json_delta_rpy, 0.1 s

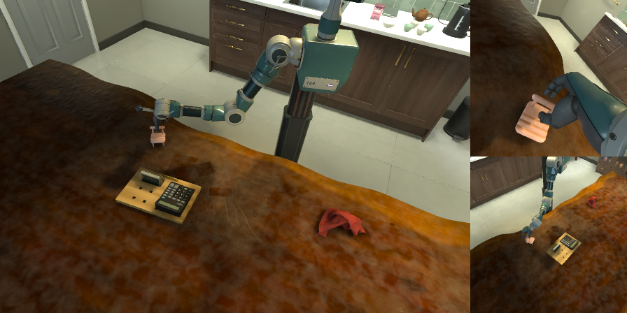R 70 -714 841, 5 -17 -98, -96 -27 0, 36, tips 15 21 124, 23 72 125, 6 72 125, -10 40 66, -22 39 60. Base. Camera 1190 -257 1840, -70 -3 -71, -11 99 7

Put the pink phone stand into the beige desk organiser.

{"arm": {"grip": 0.31, "thumb": {"thumb_x": -0.1, "thumb_y": 2.5, "thumb_z": 0.0}, "index": {"index_x": 0.0, "index_y": -2.5, "index_z": 0.0}, "middle": {"middle_x": 0.0, "middle_y": -2.5, "middle_z": 0.0}}}
